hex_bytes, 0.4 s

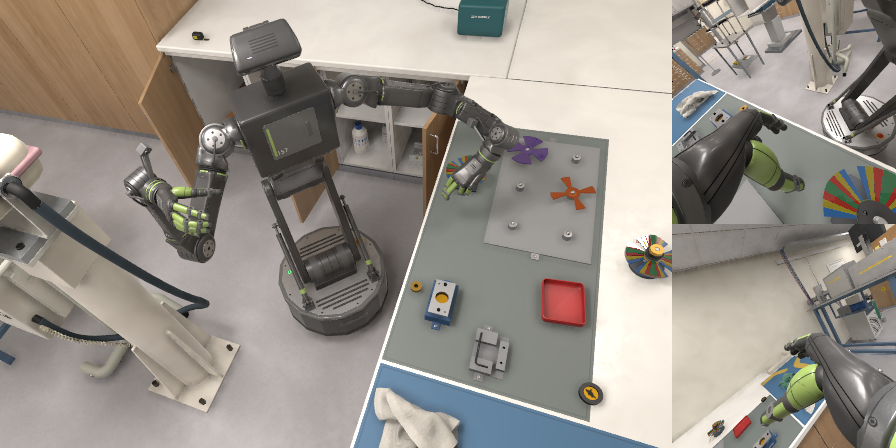R -408 777 674, 97 22 -3, 5 -34 -94, 96, tips 15 -12 123, 21 106 124, 4 106 125, -13 107 122, -28 104 102. L 210 1166 983, -14 97 19, 82 0 58, 82, tips 15 0 125, 24 -95 127, 6 -98 126, -10 -41 66, -21 -40 59. Base. Camera 1280, -12 79 60, 99 15 0

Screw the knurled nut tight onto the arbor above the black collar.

7F98047F480080080000080080080080080080080080080080080080080080080061F3C778D8027437BE5458027D37FA7FE8508017FF858800800800800800800800800800800
